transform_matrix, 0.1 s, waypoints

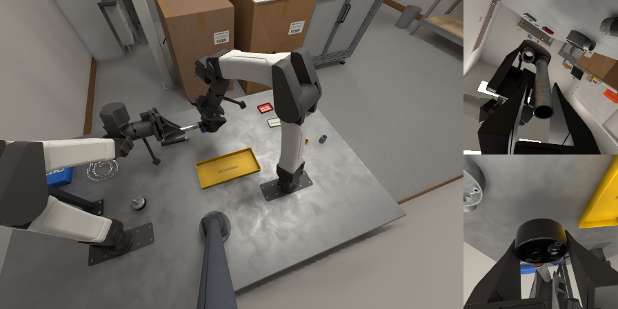R 365 -100 96, -10 50 -86, -98 -19 1, 64. L 354 25 118, 19 -97 -18, 91 24 -34, 35. Camera -96 -22 630, 48 -17 -86, -33 -94 0
right matrix: 0.158 -0.982 -0.104 0.365 -0.843 -0.189 0.504 -0.100 -0.515 0.008 -0.857 0.096; gripper: 0.064
left matrix: -0.369 0.911 0.186 0.354 0.104 0.240 -0.965 0.025 -0.924 -0.337 -0.183 0.118; gripper: 0.035

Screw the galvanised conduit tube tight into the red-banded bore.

right matrix: 0.159 -0.982 -0.106 0.364 -0.843 -0.191 0.503 -0.099 -0.514 0.009 -0.858 0.096; gripper: 0.054
left matrix: -0.937 0.295 0.185 0.351 -0.115 0.239 -0.964 0.024 -0.329 -0.925 -0.190 0.117
